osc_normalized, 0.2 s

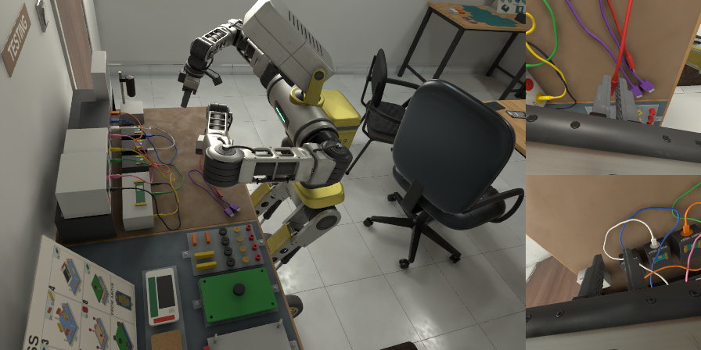R 350 -301 180, 25 -7 -97, 27 96 0, 27. L 307 -8 93, 7 21 -97, -94 34 1, 9. Base. Camera 523 797 902, -32 -65 -69, -94 30 15

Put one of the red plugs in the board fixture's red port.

[0.000, 0.000, 0.000, 0.000, 0.000, 0.000, 0.51, 0.208, 0.069, 0.075, 0.000, 0.003, -0.304, 0.99, 0.000, 0.000, 0.000]
